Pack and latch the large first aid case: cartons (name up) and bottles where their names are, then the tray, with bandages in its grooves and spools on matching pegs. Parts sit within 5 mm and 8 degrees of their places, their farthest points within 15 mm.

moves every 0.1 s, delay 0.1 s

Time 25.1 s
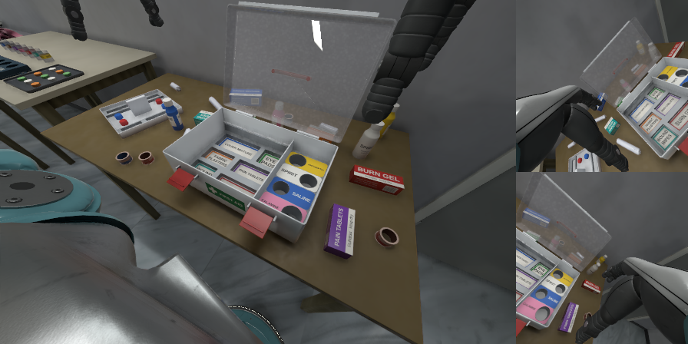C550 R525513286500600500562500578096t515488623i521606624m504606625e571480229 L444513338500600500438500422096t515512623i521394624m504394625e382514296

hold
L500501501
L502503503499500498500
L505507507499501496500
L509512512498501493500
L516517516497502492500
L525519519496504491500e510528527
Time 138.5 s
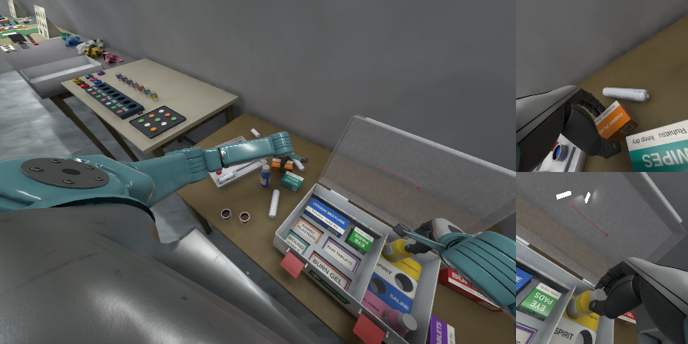C550 R594610284502600503578496562020t516530625i522566625m504565625e610573204 L525638378500600500480500402062t515492624i521415625m504415625e451585327

R501516501499500501500
R500510499
hold
R500500500
hold
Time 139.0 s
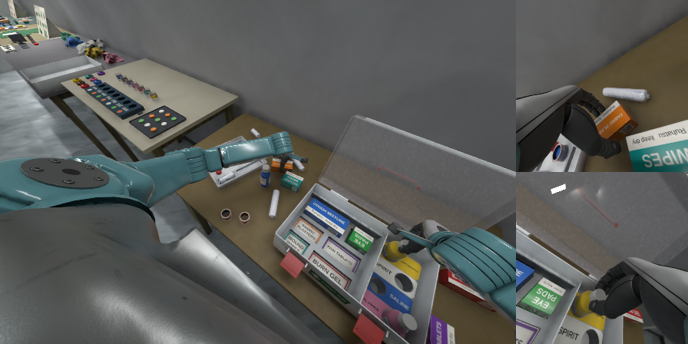C550 R595616285500600500578500562020t516530625i522566625m504565625e609575204 L525638378500600500480500402062t515492624i521415625m504415625e451585327

Rt500508498i499496499m500496499 Lt500496500i500503500m500503500
Rt500503500i500499500m500499500 Lt500494500i500506500m500505500
Rt500499500i500501500m500501500 Lm500505500
Rt500499500i500501500m500501500 Lt500495500i500505500m500505500
Rt500498500i500502500m500502500 Lt500496500i500505500m500505500
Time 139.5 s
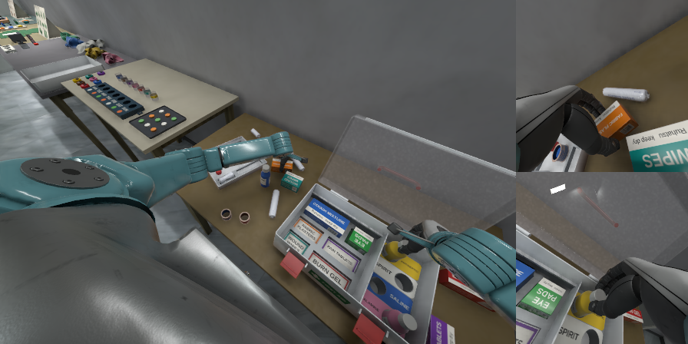C550 R595616285500600500578500562022t516529625i521566625m504566625e609575204 L525638378500600500480500402052t515487624i521420625m504419625e451585327

Rt500498500i500503500m500502500 Lt500496500i500505500m500505500
Rt500496500i500504500m500504500 Lt500501500i500505500m500505500
Rm500502500 Lt500499500i500501500m500501500
Rt500497500i500501500 Lt500493499i500502499
Rt500498499i500499500 Lt501488498i500503499m500501499
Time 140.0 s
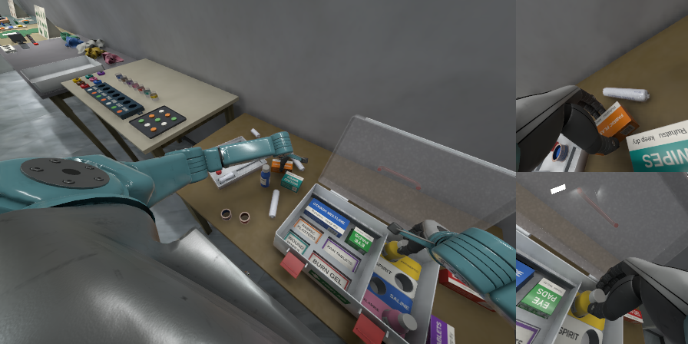C550 R595616285500600500578500562030t516525625i521571625m504570625e609575204 L525638378500600500480500402046t515486624i521425625m504425626e451585327

R500499500t500499499 L500499500i500505500m500503499
R500491500e503493502 L500490500t501490499i500507500m500505499
R501482499 L500478499i500508499
R505477493500498500500 L502466497m500505499
R511476486500495500500 L504459494t500490499
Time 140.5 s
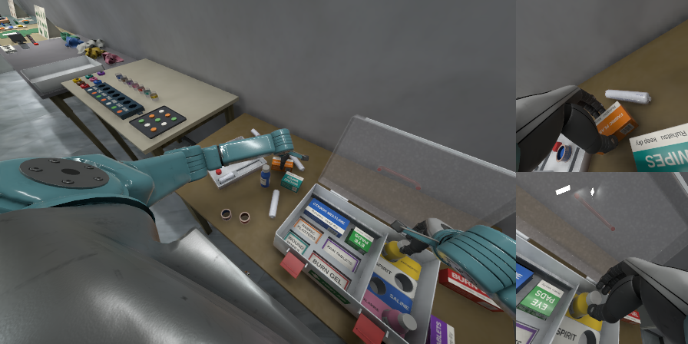C550 R595614285500600500578500562031t515523624i521570625m504570625e610573204 L525636378500600500480500402043t515482624i521425626m504425625e451583328

R520477478500491500500 L506452489e502485511
R529477472500488500500 L508448484500501500500
R536478471499486500500 L509448479501503500500
R541481475499485500500 L510450476502506499500
R546486485500484500500 L511453472502509498500
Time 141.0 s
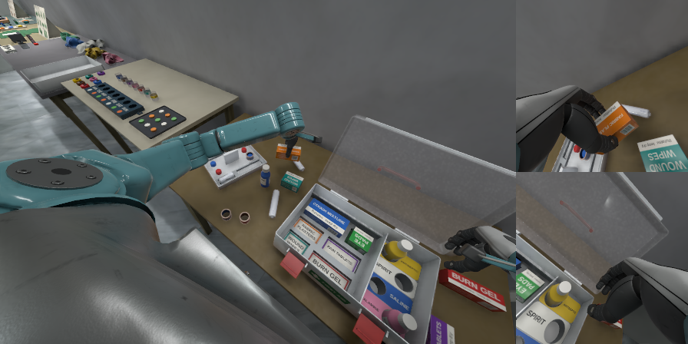C550 R605601275500600500569500573032t515523624i521570625m504570625e616562186 L528612372500600501479501402043t515483624i521426625m504425625e452577332

R549491495500484500500 L512456467502510498500
R549498507500484500500 L513460462502511498500e510489505
R547504518500484500500 L514465459503512497500e512491504
R543510527500484499500 L514472454503512497500e515495501
R538515531500484499500 L513480450502512497500
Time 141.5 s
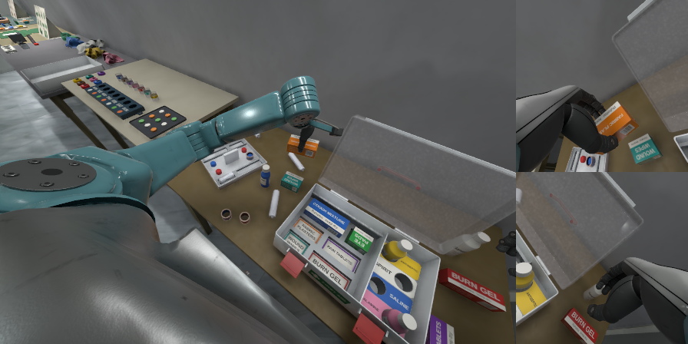C550 R632597273499600500542501591032t515523624i521570625m504570625e616555179 L535586353506600506460508409043t515483624i521426625m504425625e456572335

R533518533500486499500 L512490447502512497500
R528520532500488499500 L511502446502512497500
R520518526500491499500 L508515449501511497500
R513515518500493499500 L505526452501510497500
R507509509 L501536458501508497500
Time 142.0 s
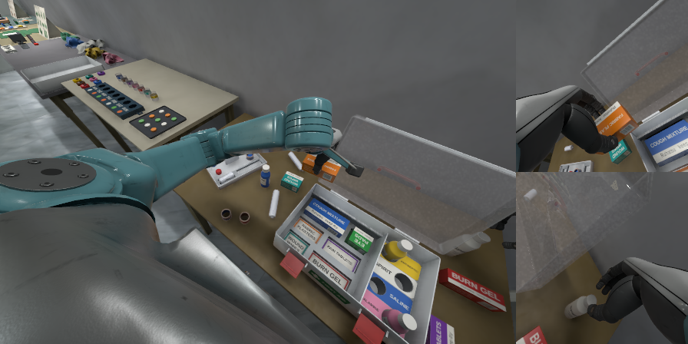C550 R649605288499600500520500598032t515523624i521570625m504570625e616560199 L541584325513599509442515420043t515483624i521426625m504425625e464576331

R503504504 L499543464501506498500e489522487
L497548472500504499500
L495550479
L495549486
L495547490e483515488
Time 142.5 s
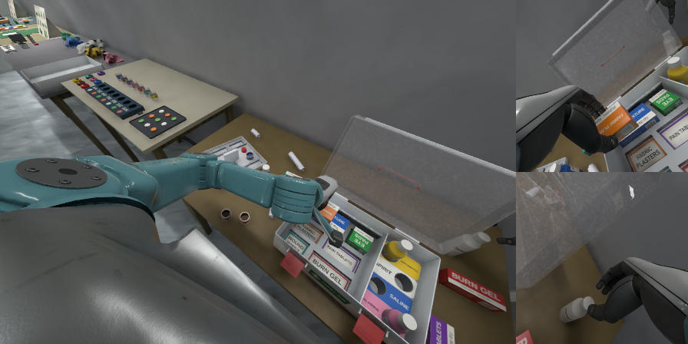C550 R651608291500600500517500599032t515523624i521570625m504570625e615561204 L541604309517598509435518426043t515483624i521426625m504425625e458588324

L497541495e485510491
L499534499e489507493
L500521500
L500510500t501489498
hold
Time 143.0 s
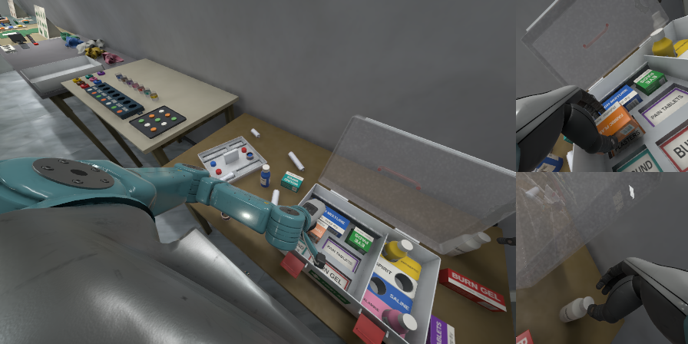C550 R651608291500600500517500599032t515523624i521570625m504570625e615561204 L539626305517598508435517426043t515483624i521426625m504425625e451593319

hold
hold
R500508500t500495500i500506500m500506500 L500505500500499499500
R500515499500499500500 L501510501500499498500
R500517499 L501513501
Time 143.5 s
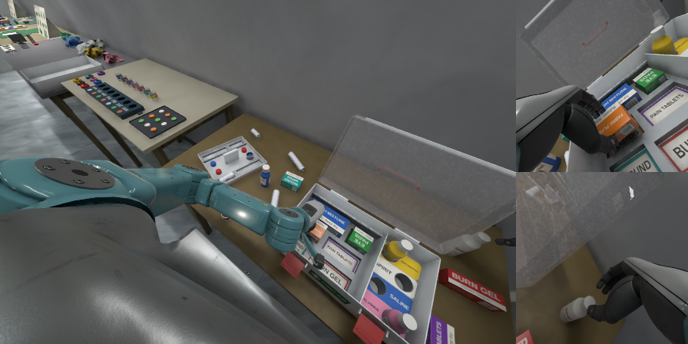C550 R651609291500600500517500599034t515522624i521571625m504571625e615561204 L539627305517598509436518425043t515483624i521426625m504425625e451593318

R500515499 L501512501
R500514500 L499509501
R500513499e500501501 L499504501
R499508500 L500502500503500503500
L501503498505500505500
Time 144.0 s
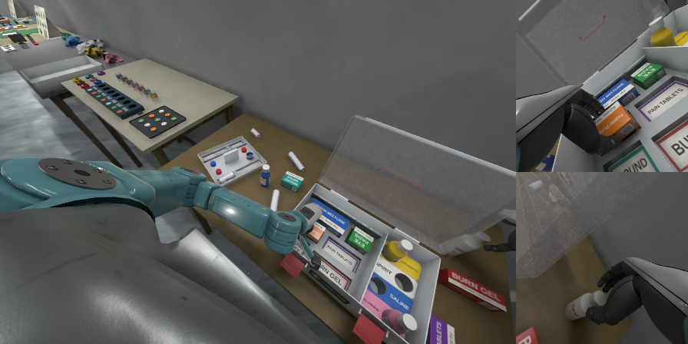C550 R650617291500600500516500599042t515518624i521576625m504576625e614564204 L539633306518598509436518425043t515483624i521426625m504425625e449595317

R500500500 L501503496504500504500
L500503497
L500505498
L500508500
L500507500
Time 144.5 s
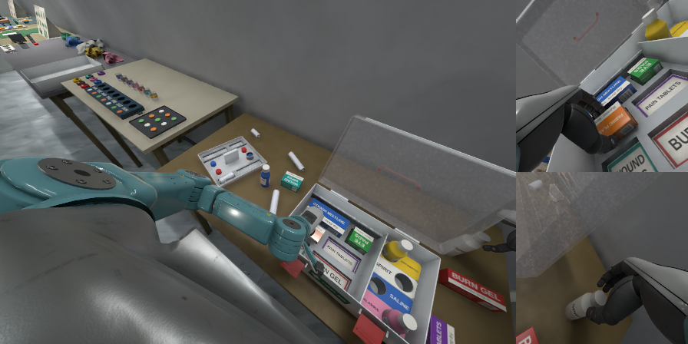C550 R650617291500600500516500599042t515518624i521576625m504576625e614564204 L539634305513598514435519426043t515483624i521426625m504425625e452596316

hold
hold
hold
Rt500503500i500497500m500497500 L500500500t501493499i499505499m500503499
Rt500505500i500495500m500495500 Lt500498500i500502500m500501500
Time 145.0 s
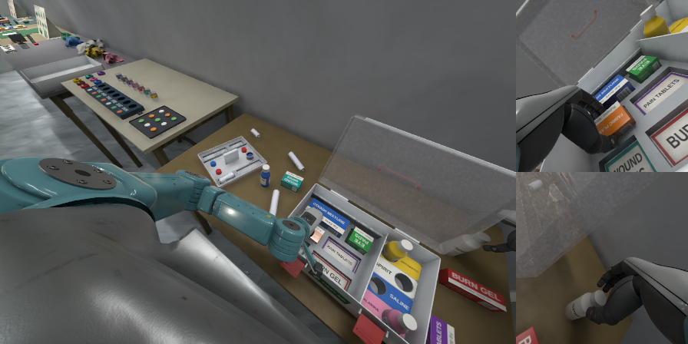C550 R650617291500600500516500599042t515518624i521576625m504576625e614564204 L539636305513598514435519426042t515482624i521425625m504425625e452596315

Ri500495500m500495500 Lt500501500i500499500m500499500
Rt500504500i500495500m500495500 Lt500501500
Rt500503500i500495500m500495500 Lt500502500i500498500m500498500
Rt500503500i500495500m500495500 Lt500502500i500498500m500498500
Rt500504500i500495500m500495500 Lt500503500i500497500m500497500
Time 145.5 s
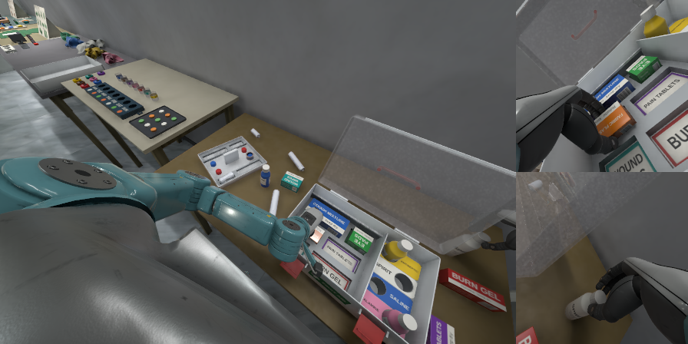C550 R650617291500600500516500599028t516525624i521568625m504567625e614564204 L539636305513598513435519426047t515485624i521423625m504422626e452596315

Ri500495500m500495500 Lt500501500i500498500m500498500
Rt500504500i500495500m500494500
Rt499500500i500499500m500499500
Rt500505499i499498499m500499499
Rt500509497i499496498m500498498
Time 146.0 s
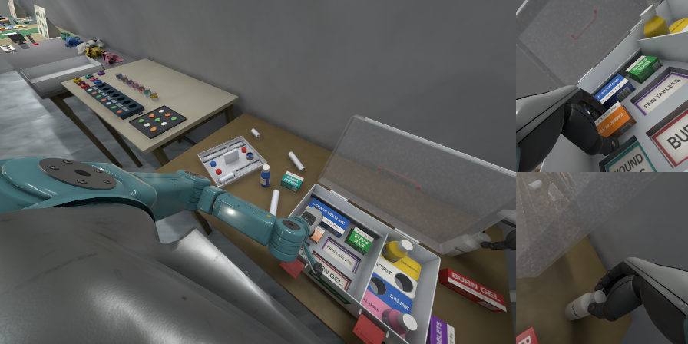C550 R650617291500600500516500599022t515526625i521563626m504563626e614564204 L539636305513598513435519426051t515486624i521421625m504420626e452596315

R500499500t501512497i500494498m500496498 L500498500
R500490500t501510497 L499490499e503496505
R500479499t500510498 L498481498500501500500
R500468497i499494498 L497474499499505501500
R498460494 L497469501499510501500
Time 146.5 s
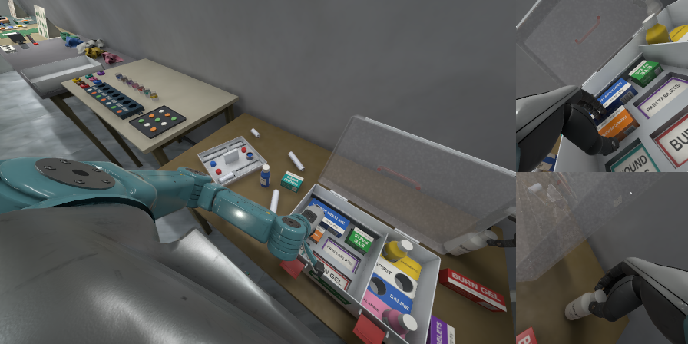C550 R650613290500600500516500599020t516528624i522563625m504563625e615562203 L539632305513598513435519426051t515486624i521421625m504420626e452595317

R493455489499500501500 L496465507499514502500
R487453484498501502500 L495464513499517502500i500499500e487470527
R481454481 L495466518498519502500
R476457479498501502500 L494470522498519502500
R470462478 L494475525499518503500
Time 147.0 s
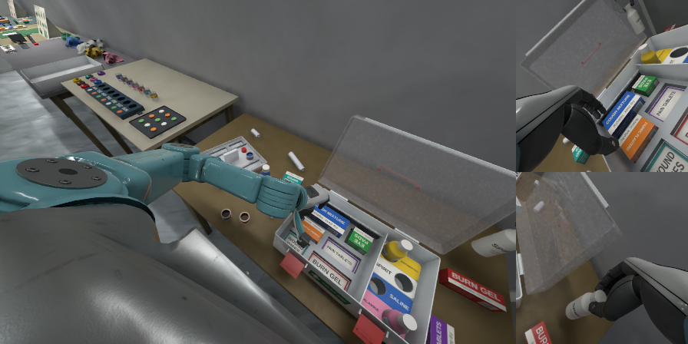C550 R645590284499600499517501599020t515528624i521563625m504563625e618554195 L537614309513599508417515446051t515486624i521420625m504420626e447583328

R465466478498501502500 L494480527499518503500
R460472479497501503500 L494485529498518502500
R456477480 L494489531498518502500
R453484482498500503500e499490483 L495494533499518502500
R451493484497501503500 L495498533500519503500
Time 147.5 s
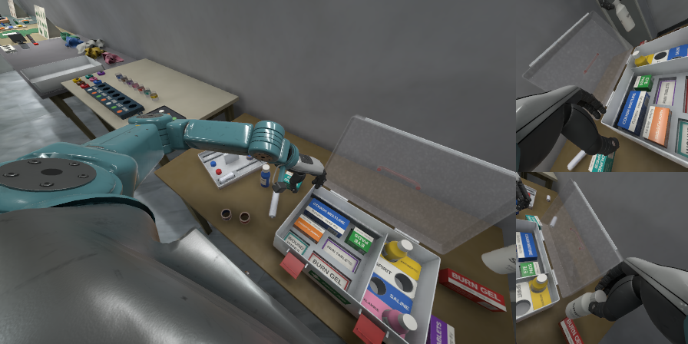C550 R624573271496600495519506598020t515528624i521563625m504563625e619547183 L533604325510600501403510479051t515486624i521420625m504420626e435566336

R453505490 L496502532500519503500
R457518496498501502500 L497506532500518502500
R466531500498500503500 L498511531500518502500
R474540503 L499516530500519502500
R483542505499500502500 L501520529501519502500
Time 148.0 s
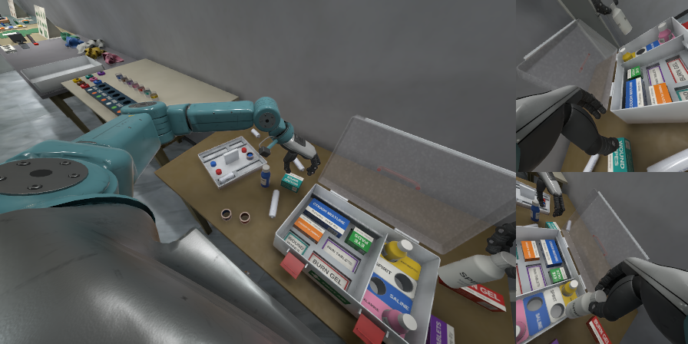C550 R602581268492599491520510598020t515528624i521563625m504563625e618548180 L532607343505600498401505512051t515486624i521420625m504420626e434560338

R490540505 L502524526501519503500
R496535503t500509498i500495499 L503530523501519503500
R499529501t500510498i500494499 L504534519502518502500
R500518500t500508498i500495499 L503534512502515501500
R500509500 L502529507502512501500
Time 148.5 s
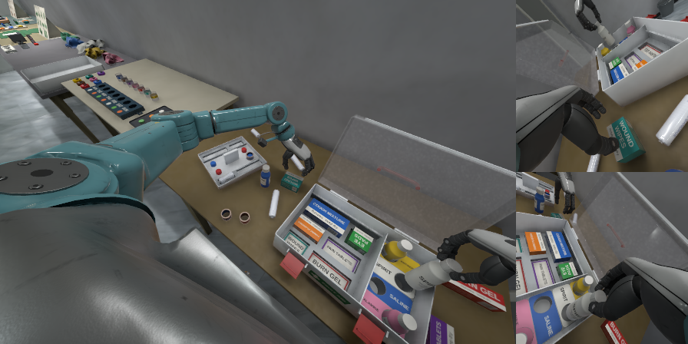C550 R598600270491599490520511597020t515528624i521563625m504563625e616556180 L533622355501600499410501544051t515486624i521420625m504420626e448565338

Rt500509497i500494498 L501518503501507501500
Rt500510497 L501508501501503501500
L500502501
Rt500510498
hold
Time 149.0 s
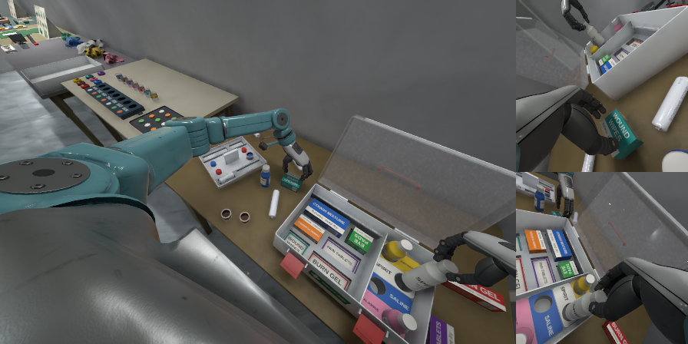C550 R598601270491599491520511597020t515528624i522562625m504563625e616557180 L533629356500600500415500552051t515486624i521420625m504420626e455568337

hold
R499505499501500499500 Lt500506501i500495500m500495500
R497511499 Lt500511501i500489500m500489500
R497514499501500500500 Lt500515500i500485500m500484500
R499512499 L500501500t500513500i500487500m500487500
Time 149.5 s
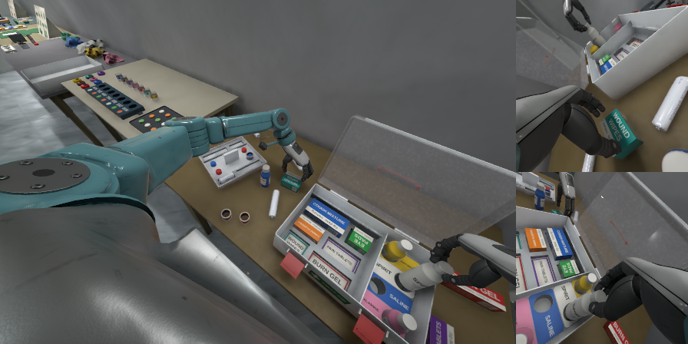C550 R597603269492599491520510598020t515528624i522562625m504563625e616557179 L533629356499600500415500552062t515492625i521414626m504415626e455568337

R501508500 L500509500i500493500
R502504501 L499518500
R499504499503500498500 L499521500
R495507495505500495500 L499518500
R493511492506500494500 L500510499
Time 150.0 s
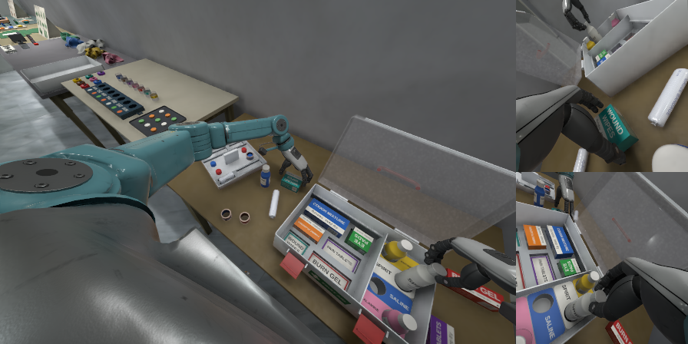C550 R597608269494600495520507598020t515528624i522562625m504563625e615559178 L533636356499600500415500552088t515505625i521402626m504402626e456571335

R493515493506500495500e497501487
R496518495504500497500 L500501500
R498517498
R500510500
hold
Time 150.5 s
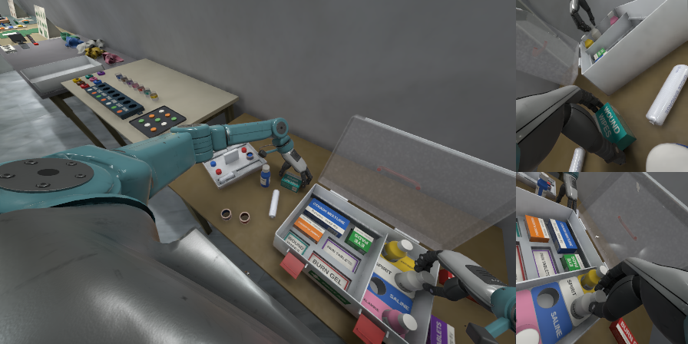C550 R595615267500600501520499598020t515528624i522562625m504563625e614560173 L533637356500600500415500552088t515505625i521402626m504402626e457572335

R500500500
hold
Rt501508498i499496499m501497499 Lt500499500i500502500m500502500
Rt500503500i500499500m500499500 Lt500497500i500504500m500504500
Rt500499500i500501500m500501500 Li500504500
Rt500499500i500501500m500501500 Lt500497500i500504500m500504500
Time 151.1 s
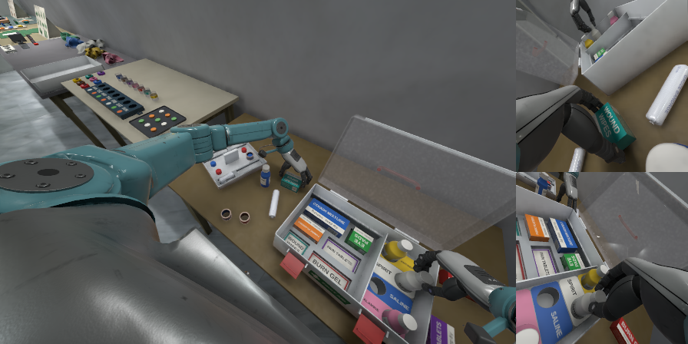C550 R595616267500600501520499598021t515527625i522563625m504564626e613561173 L533637356499600500415500552083t515503625i521405626m504405626e457572335

Rt500498500i500502500m500502500 Lt500497500i500504500m500504500
Rt500498500i500502500m500503500 Li500504500m500504500
Rt500496500i500504500m500504500 Lt500498500i500504500m500504500
Rt500498500 Lt500498500i500504500m500505500
Ri500503500m500503500 Li500504500m500505500
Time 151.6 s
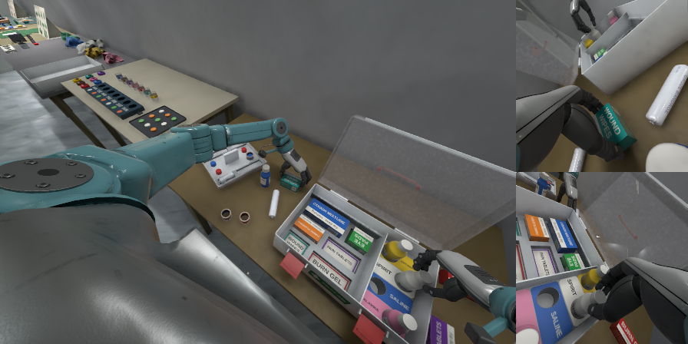C550 R595616267500600501520499598029t515523624i522567625m504568626e613561173 L533637356499600500415500552074t515499625i521411626m504411626e457572335

Ri500502500 Lt500501500i500499500m500500499
Lt500496500i500501500m500500499
Lt500491501i500504500m500501500
R500499500 L500498500t500490501i500506500m500503500
R500492500 L500490500t500490500i500507500m500504500
R501484500 L499480500e491489506
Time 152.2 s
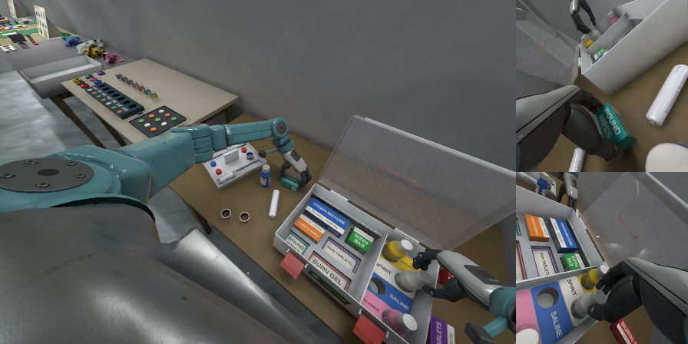C550 R595616267500600501520499598032t515523624i522569626m504570626e613560173 L533637356499600500415500552071t515498625i521412626m504412625e457572335

R506481499 L495469497e484484508
R513483498500501500500 L492461493m500504499e478483508
R525485497500503500500 L491456485500501501500e477482507
R536487496500506500500 L492456477499502502500e480482506
R545494495499509500500 L496458469499503503500e487482505
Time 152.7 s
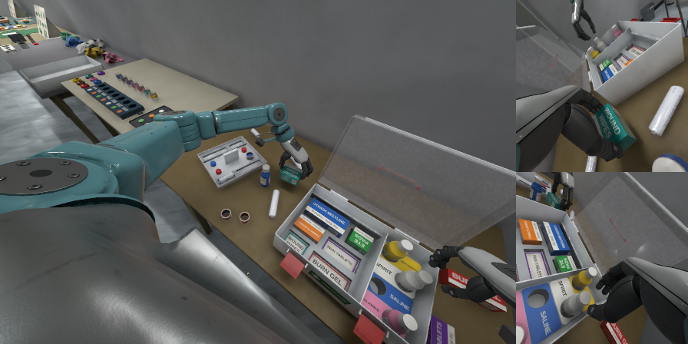C550 R601607266500600501522499598032t515523624i522569626m504570626e614555171 L530620353499600501415499553070t515497625i521413625m504413625e448564339

R548503495499511500500 L500464462499503504500
R548512496500512500500 L506473456499503504500
R546519497500512500500 L511481452499504504500
R543526498499512500500 L515488450500504504500
R540531499499512500500 L516495448500504504500
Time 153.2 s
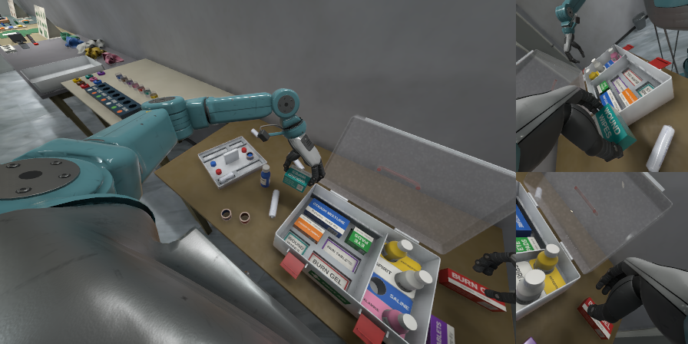C550 R625610264500600501540500592032t515523624i522569626m504570626e614554169 L531603332493600500418494557070t515497625i521413625m504413625e446558341

R535534500500510499500 L515503448499504504500
R530534501500508499500 L513509449499503504500
R522528501500505499500 L507516452499503504500e521508496
R514521501 L500523457500503503500
R508512501 L490531467500503503500
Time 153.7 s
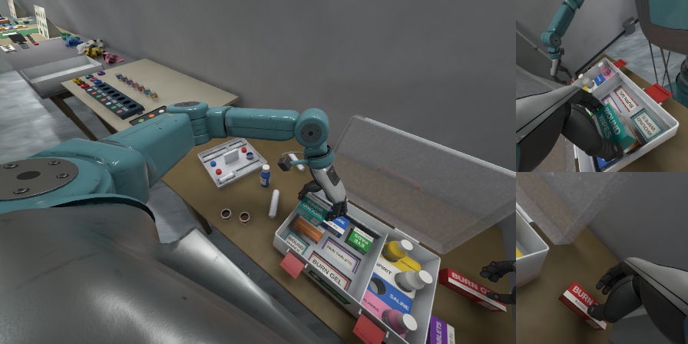C550 R642626264499600500555501584032t515523624i522569626m504570626e614561175 L537606305485599501423488562070t515497625i521413625m504413625e459561339

R503506501 L483536477500502503500
L483535488
R500501500 L487530496500501501500
L492519499
L497508500
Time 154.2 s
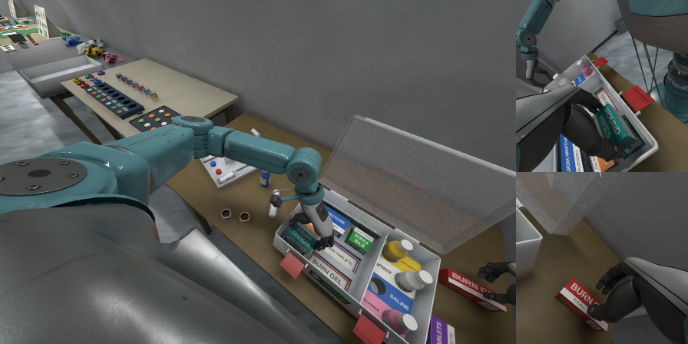C550 R645630264500600500555500584032t515523624i522569626m504570626e614562176 L531621294481598502425484565070t515497625i521413625m504413625e457569336

hold
hold
L500500500
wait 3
Rt500496500i500506500m500505500 L500506500498500500500
R500501499t500490500i500511500m500510500 L499512500497501500500
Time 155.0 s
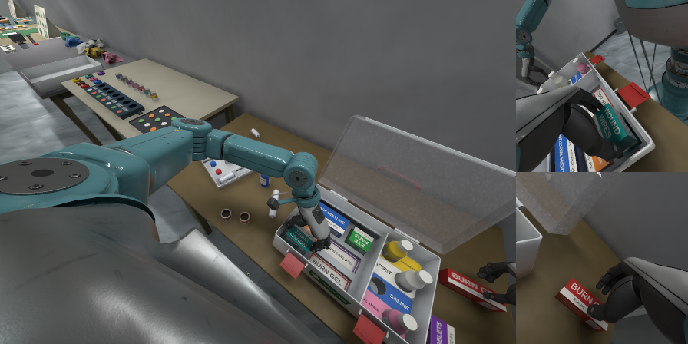C550 R645630264500600500555500584032t515523624i522569626m504570626e614562176 L530625294481598502426484565070t515497625i521413625m504413625e456570336

R500510499500501500500 L499515500
R500518499 L500513500499500500500
R499521499 L501508500
R499518500 L501504501501500499500
R500511500 L499503499505501496500t501491501i499506500m500503501
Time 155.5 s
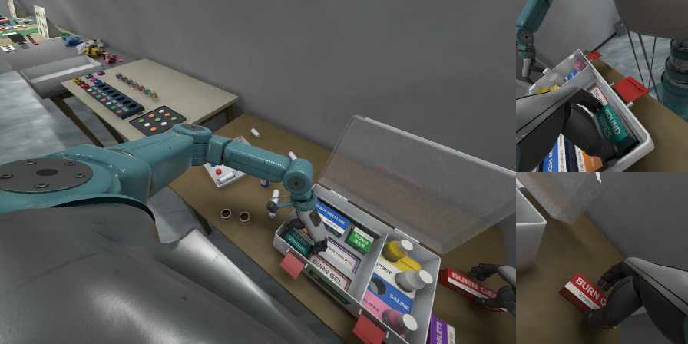C550 R645637263500600500556500583052t515513624i522580626m504580626e613565177 L530631294481598499426486566070t515497625i521413625m504413625e456573334

L497503496508502493500
L498502495507501494500
L500502497
L500505499
L499508500
